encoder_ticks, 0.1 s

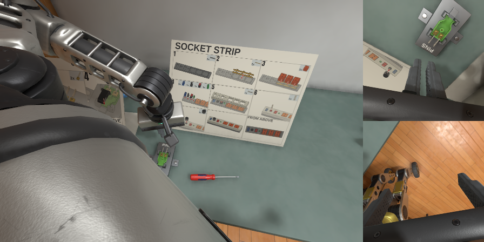R joints 27 105 -4 129 -64 99 -143, 270 -353 1141, 0 0 -100, 0 -100 0, 110. L joints 78 83 -111 144 -128 74 -58, 257 290 898, 13 8 -99, -80 59 -6, 10. Torso joints 465. Base. Head 46 53. Camera 92 53 1330, 42 43 -80, 72 -70 0
2355,3245,2000,3519,1315,3173,422,110,2931,2987,786,3684,596,2889,1393,10,465,0,0,2048,2568,2648

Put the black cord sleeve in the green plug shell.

2355,3245,2001,3519,1316,3173,423,110,2958,3044,847,3665,691,2898,1553,13,465,0,0,2048,2568,2648
